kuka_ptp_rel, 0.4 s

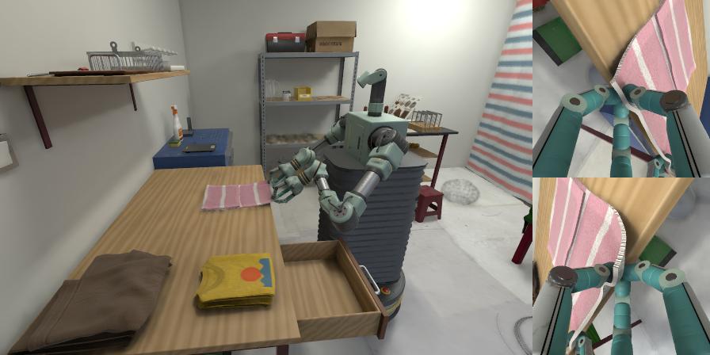R joints 42 24 -65 130 44 -124 -66, 511 -71 800, 81 7 -59, -59 5 -81, 0, tips 0 -11 143, 6 5 142, -5 4 142. L joints 45 31 -67 133 46 -122 -63, 510 105 802, 81 -5 -59, 59 6 80, 0, tips 0 10 145, 4 -5 144, -7 -4 145. Torso joints 251. Base. Camera 648 1193 1379, -8 -92 -39, -100 10 -1

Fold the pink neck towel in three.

R: PTP_REL {A1 1.57, A2 -2.14, A3 7.25, A4 -0.63, A5 22.01, A6 -11.78, A7 6.39}
R: GRIP(11.1)
L: PTP_REL {A1 3.57, A2 -0.52, A3 4.45, A4 -0.57, A5 20.55, A6 -7.41, A7 5.29}
L: GRIP(22.7)
